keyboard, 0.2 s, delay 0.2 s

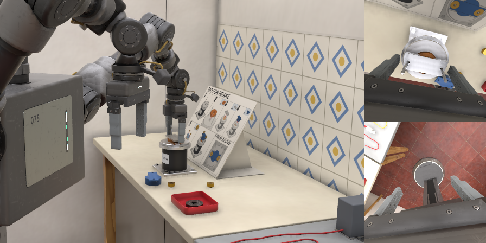R -107 285 1191, 0 100 0, -34 0 -94, 110. L -19 490 2073, 0 100 0, 37 0 -93, 110. Camera 621, 0 21 98, 100 -1 0

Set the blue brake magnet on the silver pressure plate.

L> a2 r34 s5
